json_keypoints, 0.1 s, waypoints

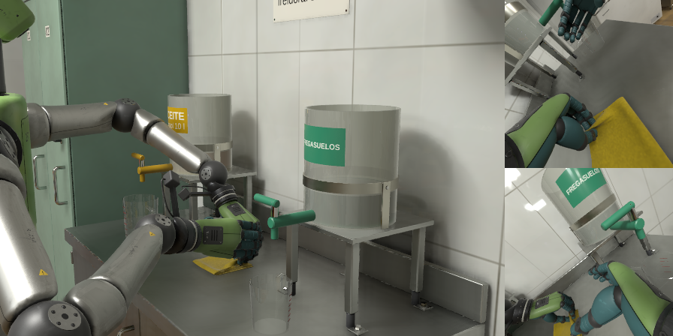R 498 -103 147, 41 86 -30, 90 -43 0, 96, tips 14 -8 124, 21 103 125, 4 102 125, -13 103 122, -28 102 104. L 574 61 19, 8 -1 -100, -31 95 -3, 5, tips 15 -35 124, 21 -56 125, 4 -53 125, -12 -56 122, -28 -57 109. Camera 175 -1169 481, 33 93 -18, 94 -33 -1
{"right": {"points": [449.2, -205.9, 183.1, 446.2, -77.8, 146.6, 550.7, -127.8, 146.5], "thumb": [14.5, -8.3, 124.0], "index": [21.4, 102.7, 125.1], "middle": [4.0, 102.3, 125.4], "ring": [-12.5, 102.8, 121.6], "little": [-28.2, 101.6, 103.8]}, "left": {"points": [563.8, 62.1, 138.9, 569.7, 73.0, 18.9, 577.3, 49.7, 19.7], "thumb": [15.2, -34.8, 124.3], "index": [21.0, -55.9, 125.3], "middle": [4.1, -52.8, 125.3], "ring": [-12.4, -56.1, 121.8], "little": [-27.9, -57.5, 109.2]}}

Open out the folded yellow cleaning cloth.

{"right": {"points": [448.1, -205.6, 182.7, 446.3, -77.5, 146.1, 550.2, -128.1, 146.6], "thumb": [14.5, -8.2, 124.1], "middle": [4.0, 102.4, 125.4], "ring": [-12.5, 102.2, 121.5], "little": [-28.1, 101.4, 103.7]}, "left": {"points": [563.8, 61.9, 138.9, 570.3, 70.9, 19.0, 576.7, 51.9, 19.6], "thumb": [15.1, -42.7, 123.9], "index": [21.1, -47.6, 124.8], "middle": [4.1, -46.8, 125.6], "ring": [-12.5, -47.5, 121.9], "little": [-27.5, -49.4, 109.3]}}
